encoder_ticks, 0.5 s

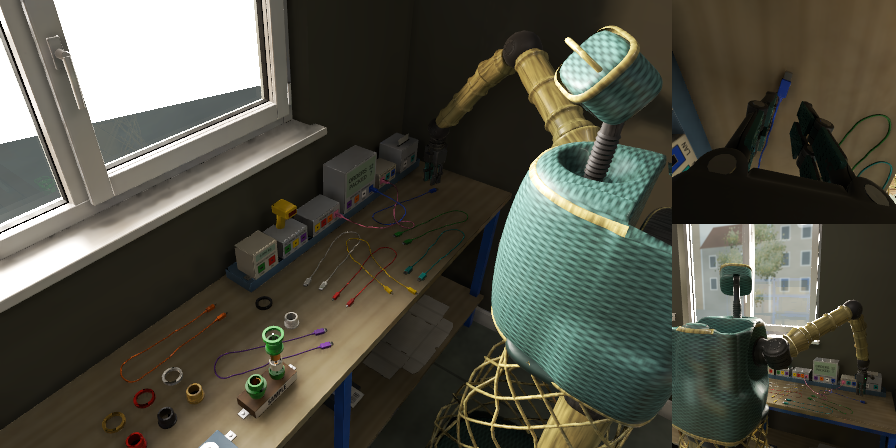R joints 124 34 -5 87 -24 -34 96, 733 -586 80, -1 0 -100, -95 30 1, 30. Torso joints 787. Camera -109 1064 1162, 52 -62 -59, -77 -64 1
3455,2434,1987,3036,1772,1657,3141,30,787

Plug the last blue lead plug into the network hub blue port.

3450,2440,1988,3032,1769,1659,3148,30,787
